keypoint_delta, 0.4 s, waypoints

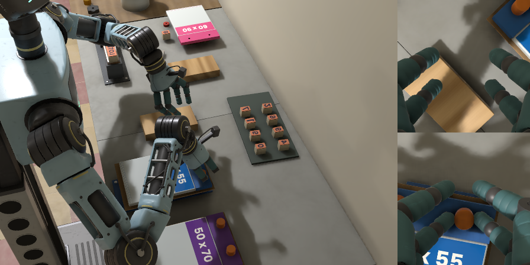R 25 1014 826, 38 90 20, 47 0 -88, 15, tips 19 -16 131, 19 16 131, -19 18 131, -19 -17 131. L -58 963 1016, 41 88 -22, -46 0 -89, 46, tips 18 31 131, 19 -31 131, -19 -31 131, -19 31 132. Base. Camera 1101, 0 73 69, 100 0 0

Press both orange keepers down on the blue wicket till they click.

R500488500498500504502500496t500499500i500501500m500499500r500501500 L500500500498500496502500504t500500500i500499500m500500500r500500500 B500500500
